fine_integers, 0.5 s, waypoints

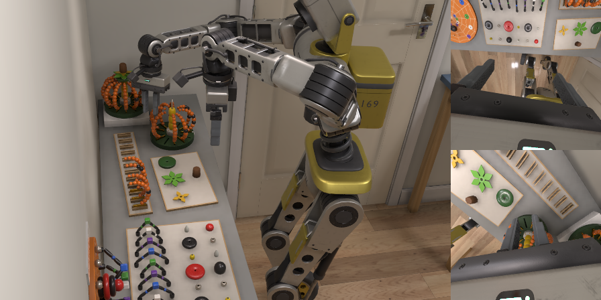R 528 -199 175, 2 14 -99, 93 -36 -3, 23. L 336 225 408, 0 0 -100, 0 -100 0, 110. Base. Camera 373 1330 1160, -5 -80 -60, -100 2 5
52790,-19863,17479,-24997,-17174,-1451,2324,33598,22452,40776,-31408,-27,-13,11000,0,0,0

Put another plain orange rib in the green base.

53839,-8242,15295,-29755,-6541,-1882,2324,33597,22455,40776,-31413,-27,-14,11000,-1,0,-1
